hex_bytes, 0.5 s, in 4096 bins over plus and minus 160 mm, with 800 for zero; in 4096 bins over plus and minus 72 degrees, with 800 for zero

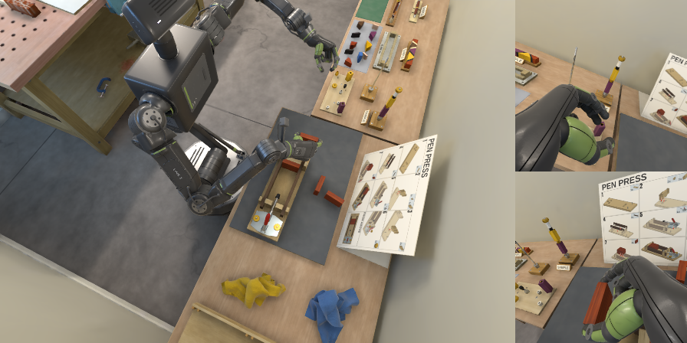R 177 862 511, 29 61 73, 93 1 -37, 45, tips 15 5 125, 15 85 126, 6 45 63, -10 42 56, -22 42 51. L 265 820 810, 11 58 -80, -99 0 -13, 27, tips 15 -26 124, 24 -68 125, 7 -68 125, -10 -40 66, -21 -39 59. Base. Camera 1030, -2 92 40, 100 2 0

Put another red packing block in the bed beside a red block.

46967D5097D47FD81BB0C800800800800800800800800800800800800800800800803803802800800800B7B800800800800800800800800800800800800800800800800800800
